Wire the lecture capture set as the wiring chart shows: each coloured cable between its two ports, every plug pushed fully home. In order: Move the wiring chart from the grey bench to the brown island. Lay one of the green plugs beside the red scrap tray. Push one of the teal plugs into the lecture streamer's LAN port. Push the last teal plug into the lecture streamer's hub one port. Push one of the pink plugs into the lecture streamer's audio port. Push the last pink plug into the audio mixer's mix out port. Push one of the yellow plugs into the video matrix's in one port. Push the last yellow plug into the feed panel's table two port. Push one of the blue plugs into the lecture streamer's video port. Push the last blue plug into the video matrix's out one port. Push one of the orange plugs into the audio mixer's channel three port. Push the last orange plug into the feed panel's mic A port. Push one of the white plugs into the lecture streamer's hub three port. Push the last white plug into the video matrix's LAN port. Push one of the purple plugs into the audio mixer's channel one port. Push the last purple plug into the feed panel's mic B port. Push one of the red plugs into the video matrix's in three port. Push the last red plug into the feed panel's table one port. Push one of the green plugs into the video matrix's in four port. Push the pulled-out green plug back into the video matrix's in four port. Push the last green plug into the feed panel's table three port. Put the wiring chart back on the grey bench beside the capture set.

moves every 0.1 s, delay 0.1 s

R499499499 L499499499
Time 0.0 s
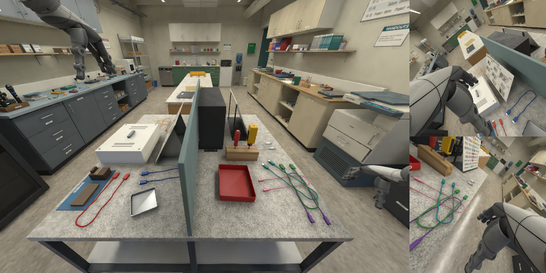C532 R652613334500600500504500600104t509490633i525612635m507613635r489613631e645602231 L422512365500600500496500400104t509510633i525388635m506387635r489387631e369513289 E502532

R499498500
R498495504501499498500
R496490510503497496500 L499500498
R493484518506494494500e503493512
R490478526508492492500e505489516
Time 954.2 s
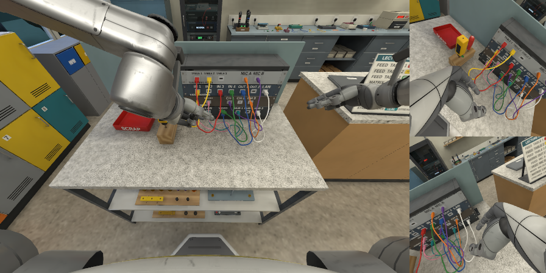C548 R595569348427562529555528579023t514524634i516579636m507547580r489543572e650520234 L504570333577558527561447441018t515473634i517425635m507453580r489457571e404489310 E500548

R524519495499492504500 L535533496498483504500e585508529
R511510496 L529536506498484503500e571520524
Rt500501501 L524537514497484503500e558526520
L520536520497484502500
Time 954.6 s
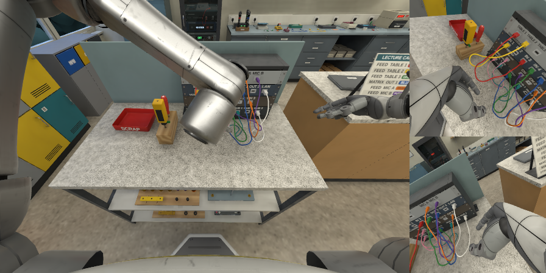C548 R603575345422558521546531583022t514524634i516579636m507547580r489543572e650523230 L519586335564563544577449462018t515473634i517425635m507453580r489457571e443494324 E500548

Rt500501500 L517534522498486502500
R499499499 L515530521498490501500
L514525518499494501500
L512519515
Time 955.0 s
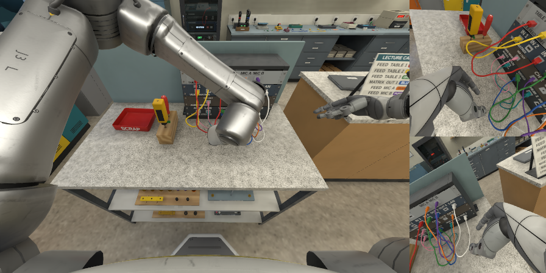C548 R603575345422558521546531583021t514525634i516579636m507547580r489543572e650523229 L525598343555566551583450475018t515473634i517425635m507453580r489457571e454504328 E500548

L510515512
L509512510
L507509507
L503504503
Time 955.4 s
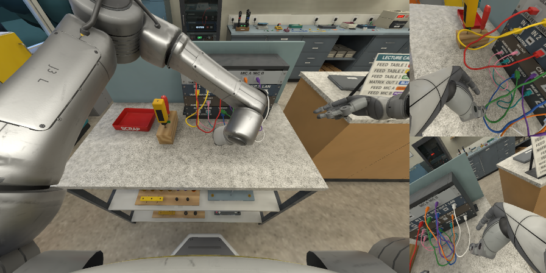C548 R603575345422558521546531583021t514525634i516579636m507547580r489543572e650523229 L530605349554566552583450476018t515473634i517425635m507453580r489457571e459511330 E500548

hold
hold
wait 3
R497498499 L498499499
R496498499
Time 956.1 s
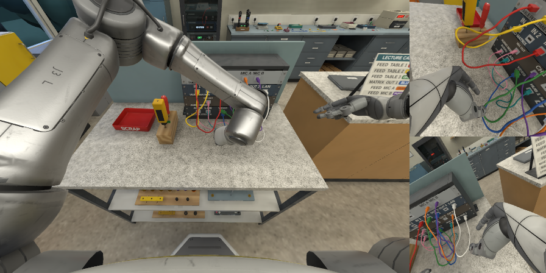C548 R603575345422558521546531583021t514525634i516579636m507547580r489543572e650523229 L531606349554566552583450476018t515473634i517425635m507453580r489457571e460512330 E500548

hold
hold
hold
L504505504
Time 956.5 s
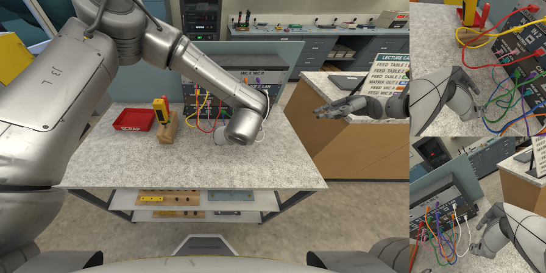C548 R603575345422558521546531583021t514525634i516579636m507547580r489543572e650523230 L531606349555566552583450476018t515473634i517425635m507453580r489457571e460512330 E500548

L508510508
L510513510
L509512509
L508511507
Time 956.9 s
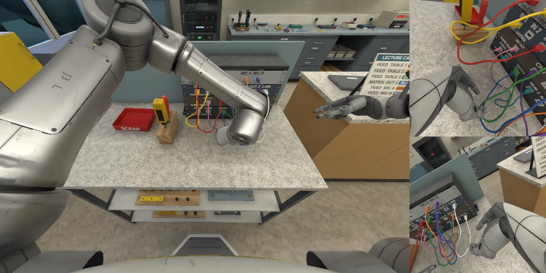C548 R603575345422558521546531583021t514525634i516579636m507547580r489543572e650523230 L534610353554566552583450476018t515473634i517425635m507453580r489457571e463517331 E500548

L506509507
L506508506
L505507505
L503504503
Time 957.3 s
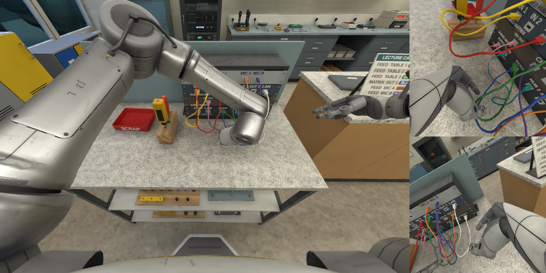C548 R603575345422558521546531583021t514525634i516579636m507547580r489543572e650523230 L537614356554566552583450476018t515473634i517425635m507453580r489457571e465520331 E500548

hold
hold
Lt500499500i499501500
Lt501496500i500505500
Li500505500
